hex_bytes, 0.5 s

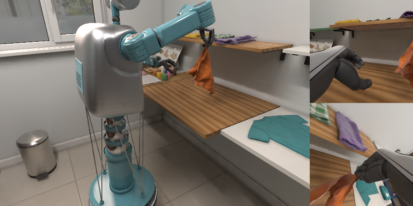R 306 163 1172, 20 98 -1, 98 -20 -7, 0, tips 14 46 124, 22 50 126, 4 47 124. L 126 339 1288, 76 65 -5, -35 34 -87, 45, tips 15 -17 124, 21 -77 125, 4 -77 125. Base. Camera 1328, -1 41 91, 100 2 0

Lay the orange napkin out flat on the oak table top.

82086981D7EF7F2899FFF80080080080080080080080080087882283A806A735C7881800800800800800800800800800800800800
